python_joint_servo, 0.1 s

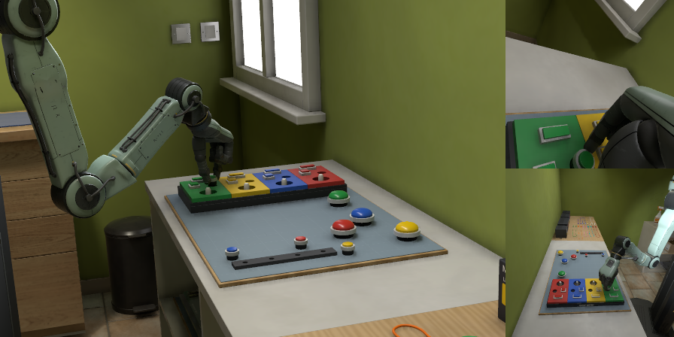R joints -40 5 124 14 -94 -18, 394 354 78, 0 0 -100, 44 90 0, 11, tips 20 35 149, 21 78 150, 8 54 76, -13 52 68. Torso joints 611. Base. Camera 678 -1611 572, -9 97 -24, 100 8 -5
arm.servo_j([-0.705, 0.087, 2.162, 0.242, -1.640, -0.317])
arm.gripper.move(0.011)
arm.move_thumb(0.020, 0.035, 0.149)
arm.move_index(0.021, 0.078, 0.150)
arm.move_middle(0.008, 0.054, 0.076)
arm.move_ring(-0.013, 0.052, 0.068)
torso.move(0.611)
base.move(0.000, 0.000, 0.000)

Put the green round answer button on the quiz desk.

arm.servo_j([-0.705, 0.081, 2.155, 0.242, -1.627, -0.320])
arm.gripper.move(0.000)
arm.move_thumb(0.022, 0.047, 0.146)
arm.move_index(0.022, 0.066, 0.147)
